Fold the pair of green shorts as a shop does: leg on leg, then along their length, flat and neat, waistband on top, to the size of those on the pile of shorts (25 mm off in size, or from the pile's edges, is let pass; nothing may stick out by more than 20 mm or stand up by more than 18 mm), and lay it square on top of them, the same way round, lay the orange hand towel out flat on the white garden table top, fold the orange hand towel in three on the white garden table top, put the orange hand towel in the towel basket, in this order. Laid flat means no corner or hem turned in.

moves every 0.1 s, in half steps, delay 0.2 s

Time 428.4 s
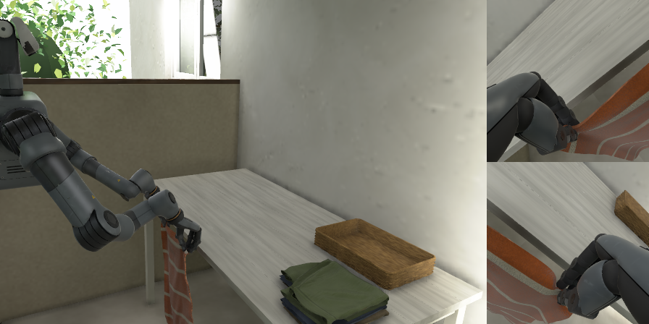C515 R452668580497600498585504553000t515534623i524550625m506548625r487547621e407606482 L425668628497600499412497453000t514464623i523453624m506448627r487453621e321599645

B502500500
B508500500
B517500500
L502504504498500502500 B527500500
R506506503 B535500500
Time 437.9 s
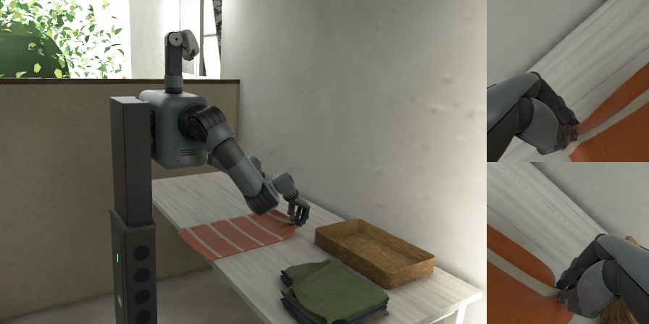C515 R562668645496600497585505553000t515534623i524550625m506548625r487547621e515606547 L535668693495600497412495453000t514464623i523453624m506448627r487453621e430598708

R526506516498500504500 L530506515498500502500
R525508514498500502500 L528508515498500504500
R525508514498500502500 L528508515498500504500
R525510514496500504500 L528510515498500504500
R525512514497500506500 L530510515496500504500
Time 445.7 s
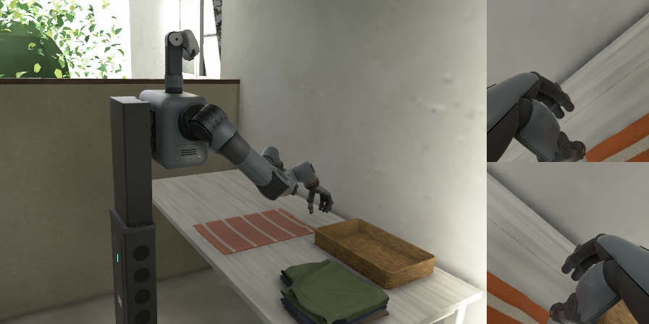C515 R586657657500600500585500553045t517516624i526578624m506578625r485577621e525599563 L558657707500600500411500453045t517484623i526422625m506422624r485422621e448591706

R487542491498500502500 L481542488498500504500
R487544493498502504500 L485544491
R491548495 L489548493500500502500
R496548496498500502500 L494548497500500502500
R498544498 L498544498
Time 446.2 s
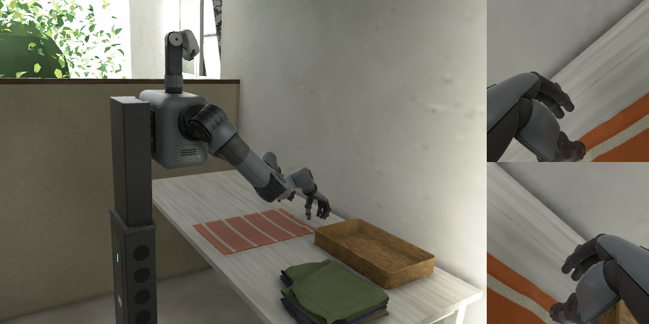C515 R583665655498600499585503552045t517516624i526578624m506578625r485577621e523601563 L555665705498600499412498453045t517484623i526422625m506422624r485422621e447594704

R498538500 L498540500
R500524498 L498524500
hold
hold
hold
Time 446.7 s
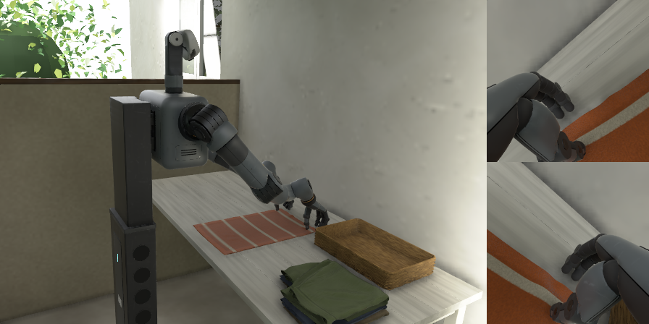C515 R583676654497600498585504552045t517516624i526578624m506578625r485577621e520603567 L554676705497600499412497453045t517484623i526422625m506422624r485422621e448598700

R500502500 L500504500
R500506500 L500506500
R500508500 L500506498
R500506500 L500506500
R500506500 L500508500
R500506500
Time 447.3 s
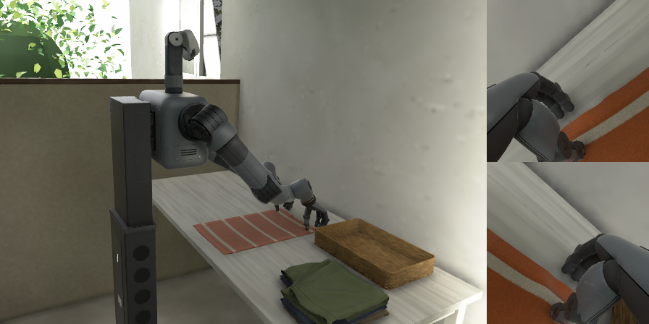C515 R582676654497600498585504552045t517516624i526578624m506578625r485577621e520603567 L554676705497600499412497453045t517484623i526422625m506422624r485422621e448598700

R498508500 L500506500
L500508500
L500508500
R500508500 L500508500
L500510500
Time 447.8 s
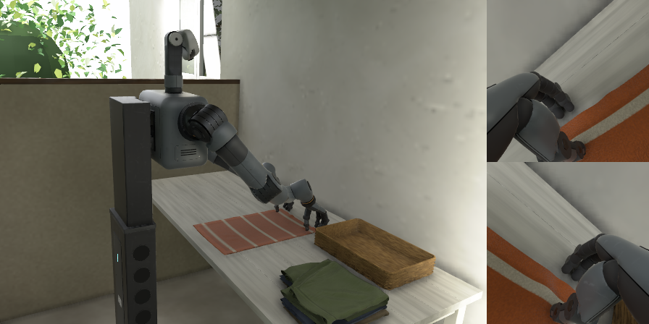C515 R582677654497600498585504552045t517516624i526578624m506578625r485577621e520603567 L554677705497600499412497453045t517484623i526422625m506422624r485422621e448598699

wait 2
Rt500505500i500495500m500495500r500495500 Lt500495500i500505500m500504500r500505500
L498508500
Rt500505500m500495500r500495500 Lm500504500r500505500
Rt500505500i500495500m500495500r500495500 Lt500496500i500505500m500504500r500505500
Rt500505500m500495500r500495500 Lt500496500i500505500m500504500r500505500
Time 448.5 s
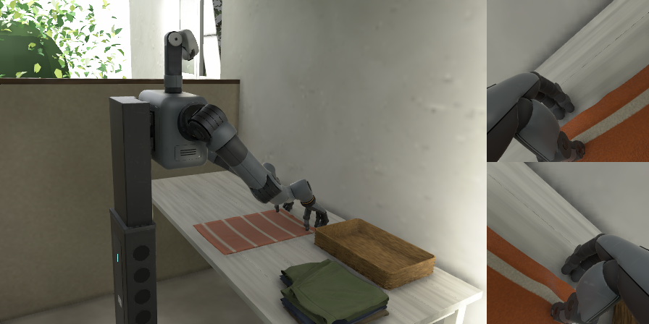C515 R582677655497600498585504552040t516518624i526575625m506574625r485574621e520603567 L554677704497600499412497454041t516483623i526425625m506425624r485425621e448598699

Rt501505500i500496500m500495500r500495500 Lt500496500m500504500r500505500
Rt501506500i500496500m500495500r500495500 Lt500495500i500505500m500504500r500505500
Rt501507499i500496500m500495500r500495500 Lt500495500i500505500m500504500r500505500
R502510500t501507499i500496500m500495500r500495500 Lt501494500i500505500m500504500r500505500
Rt500507499i500496500m500495500r500495500 Lt501494500i500505500m500504501r500505500
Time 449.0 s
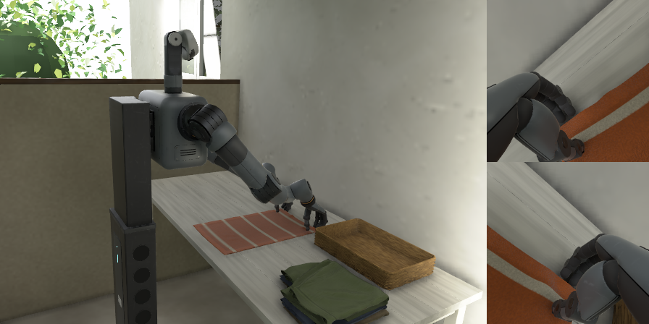C515 R582677654497600498585504552031t516521624i526569625m506567625r486567621e520603567 L553677704497600499412497453033t516481624i525431625m506431624r486433621e448598699

R502508500t500506500i500495500m500495500r500495500 Lt501493500i500505500m500504501r500505500
Ri500495500m500495500r500495500 Lt500493500i500505500m500505500r500505500
Rt501505500i500495500m500495500r500494500 Lt500497500i499505500m500506500r500506500
R502510500t501507500i500495500m500495500r500494500 Li499506500m500506500r500506500
Rt501507500i500495500m500495500r501494500 Li499506500m500506500r501506500
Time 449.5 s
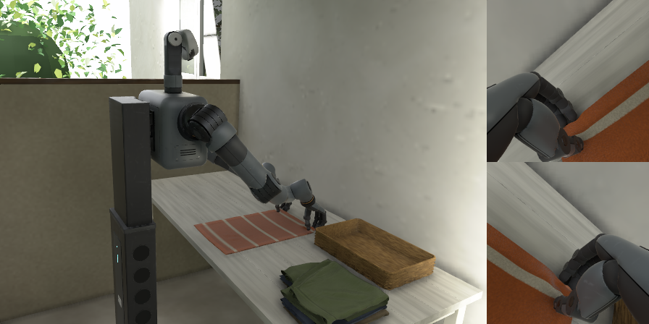C515 R582677655497600498585504552018t516526624i525563625m506559625r486559621e520603567 L553677704497600499412497454023t516477624i525439625m506437625r486440621e448598699

Rt501503500i500495500m500494500r501494500 Li499506499m500506499r501506500
Rt501502499i499495500m500494500r501494500 Li499507499m500506499r501506500
R504510500i499494500m500494500 Li499506499m500506499r500505500
Ri499494500m500495499 Lt501498499i500505499m500505500
R502508498i499493499 Li500505499m500505500
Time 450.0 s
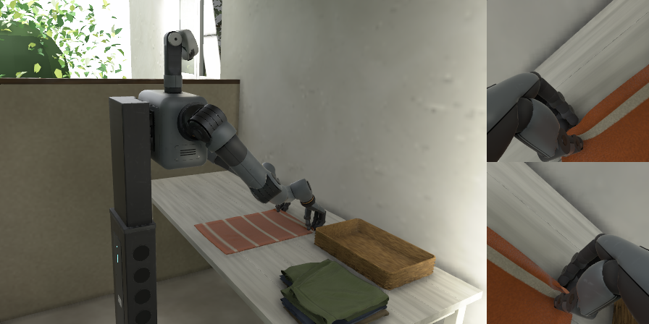C515 R582677655497600498585504552010t516528625i524556625m506552625r487550621e520603568 L554677704497600499412497454014t516477624i524446625m506446624r487449621e449598699

Rt501512498i500494498m500496498 Lt501487498m500501500
Rt503527492i499487494m500493496 Lt503473493i499511495m500504497
R502510498t505540483i498481490m500489493 Lt505460485i498519490m500508494
R502510500t506542480i498480489m500488493 Lt506461482i498521489m500510494
Lt505470485i499516491
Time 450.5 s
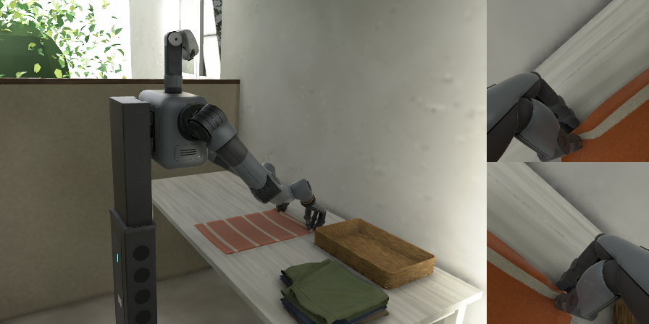C515 R582677655497600498585504552002t516529624i524548624m506548625r487548621e520603567 L554677704497600499412497454003t516471623i524452624m506451624r487452621e449598699

Rt506540481 Li499518491
Ri498477489 L500510502t506472486i499518490m500509496
Ri498477488 Li498519489
Rt506539481i498476488 Lt507471486m500510495
hold
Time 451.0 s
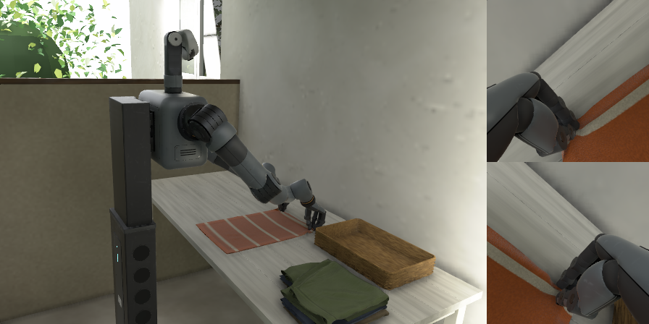C515 R582677655497600498585504552000t516533623i524551625m506549625r487548621e520603568 L554677704497600499411497454000t515459620i523455623m506453623r487452621e448598699

Lm500511494
Lt507471485
Rt506539481
R500502498502500498500 L498502502
R497490494504500496500 L496490500500500498500
R493478493503498494500t506538481 L492478499502500496500
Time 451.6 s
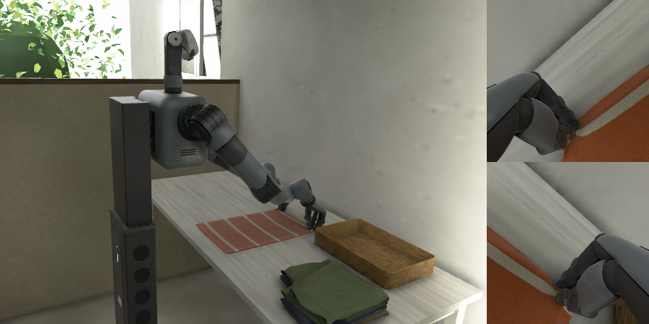C515 R582677655497600498585503552000t516533623i524550625m506549625r487548621e520603568 L554677704497600499411497454000t514459621i523454623m506453624r487452621e449598699

R487472491503498494500i498475487 L487468495503500494500
R481468490505500493500 L483466492503500492500
R475470486505500491500 L477470486503500492500
R472472485505500491500 L472472485503500492500
R475480488505500493500 L477478486503500492500
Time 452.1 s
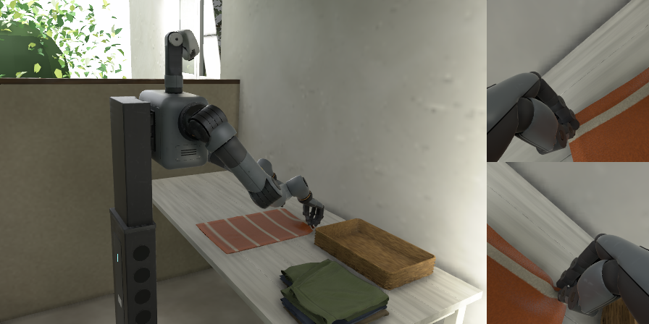C515 R579669652503600502585496553000t515538623i524551625m506543622r487548621e518605560 L551670703503600501412503453000t514458621i523454623m506453624r487452621e442598703

R487492493 L487492493i499516490m500507494r500496500
hold
L502504500
Lt506477489i499515492m500507495
R498502500 Lt504485493i499511495m500505497
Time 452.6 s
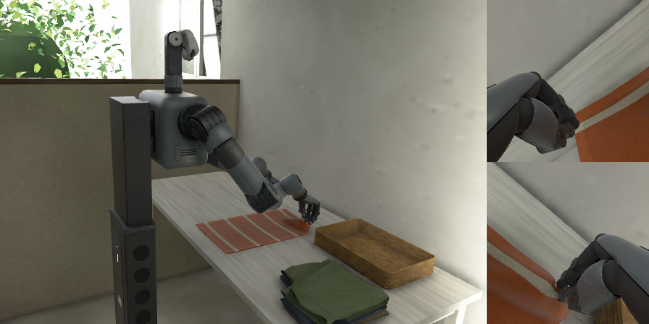C515 R575666650507600505585491552000t515538623i524551625m506543622r487548621e516606553 L547666701507600503412508453000t515456620i524452623m506451624r487449621e435600705

Lt503493496i499506497m500502498
Lt502501499i500502499m500500499
Lt501508501i500498501m500498501
L502502500t500508502i500497502m500497502r500499500
L506502499500502502500t500514502i501487503m500487503r499490501
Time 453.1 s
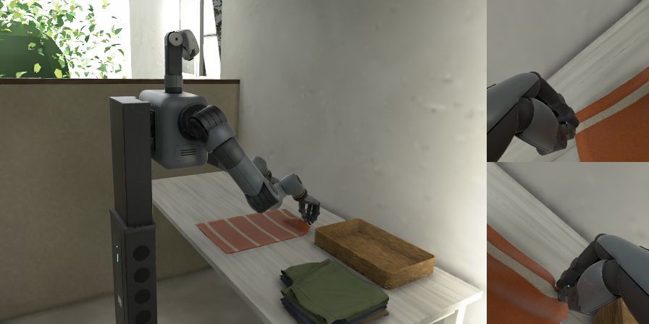C515 R575666650507600505585491552000t515538623i524551625m506543622r487548621e516606553 L547666701507600503412508454000t515458620i524450624m506450624r487448621e435600705

L510502499498502504500t500524502i502477502m500475502r498479501
L512502501498502504500t500527501i503470500m500473500r497469500
L512502501498502504500t501520501i502479499m500482499r498477499
L512502501498502504500i501486498m500487498
L512502501498502504500r500495499
